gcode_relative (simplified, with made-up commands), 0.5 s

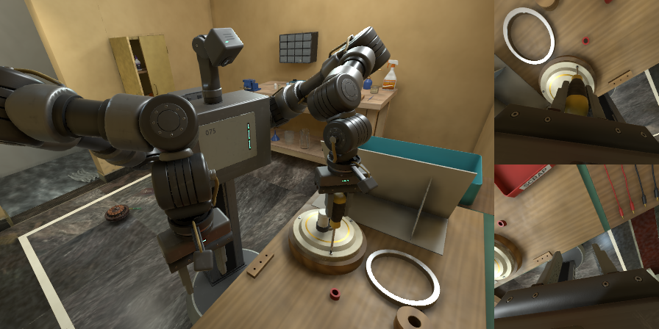R 490 -271 248, 0 0 -100, 0 -100 0, 56. L 509 79 229, 0 1 -100, -55 -83 -1, 29. Base. Camera 787 -345 634, -75 46 -48, 56 83 -7

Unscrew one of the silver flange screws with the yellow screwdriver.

T2 G91 G1 X-1.3 Y-1.3 Z0.1 A-0.2 B0.0 C61.6 S0.0
